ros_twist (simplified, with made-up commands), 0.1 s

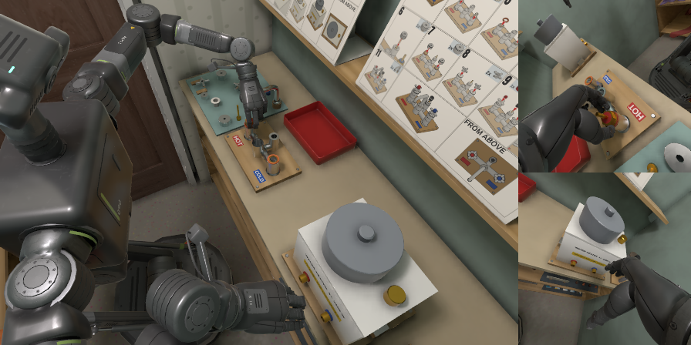R 363 -293 237, 0 0 -100, 100 0 0, 96, tips 15 -12 123, 21 106 124, 4 106 125, -13 107 122, -28 104 102. L 424 315 98, -1 0 -100, -12 99 0, 33, tips 15 -23 124, 23 -70 125, 6 -71 125, -10 -40 66, -22 -39 59. Base. Camera 347 -406 834, 8 56 -82, 99 -17 -2

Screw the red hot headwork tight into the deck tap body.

right_twist: {linear: {x: -0.005, y: 0.002, z: 0.002}, angular: {x: 0.00, y: 0.00, z: 0.00}}
right_gripper: {position: 0.096}
right_thumb: {thumb_x: 0.000, thumb_y: 0.000, thumb_z: 0.000}
right_index: {index_x: 0.000, index_y: 0.000, index_z: 0.000}
right_middle: {middle_x: 0.000, middle_y: 0.000, middle_z: 0.000}
right_ring: {ring_x: 0.000, ring_y: 0.000, ring_z: 0.000}
right_little: {little_x: 0.000, little_y: 0.000, little_z: 0.000}
left_twist: {linear: {x: 0.000, y: 0.000, z: 0.000}, angular: {x: 0.02, y: 0.05, z: 0.34}}
left_gripper: {position: 0.024}
left_thumb: {thumb_x: 0.000, thumb_y: 0.000, thumb_z: 0.000}
left_index: {index_x: 0.000, index_y: 0.022, index_z: 0.000}
left_middle: {middle_x: 0.000, middle_y: 0.017, middle_z: 0.000}
left_ring: {ring_x: 0.000, ring_y: 0.000, ring_z: 0.000}
left_little: {little_x: 0.000, little_y: 0.000, little_z: 0.000}
cmd_vel: {linear: {x: 0.000, y: 0.000}, angular: {z: 0.00}}
